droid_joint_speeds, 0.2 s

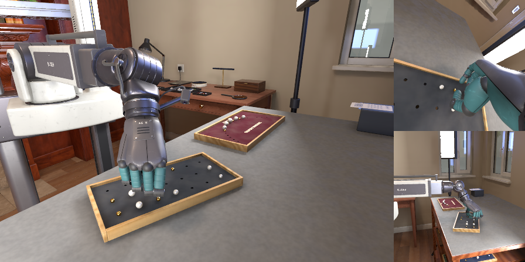R joints -13 90 43 -22 -63 43, 656 96 32, -5 3 -100, 91 -41 -6, 6, tips 18 30 104, 18 65 105, 6 36 87, -8 31 79, -18 32 70. Torso joints 601. Camera 998 -50 282, -77 53 -34, 57 82 -2

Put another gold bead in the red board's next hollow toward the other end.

[-0.01, -0.01, -0.001, -0.03, 0.02, 0.03, 0.94, 0.000, 0.000, 0.000, 0.000, 0.000, 0.000, 0.000, 0.000, 0.000, 0.000, 0.000, 0.000, 0.000, 0.000, 0.000, 0.000]
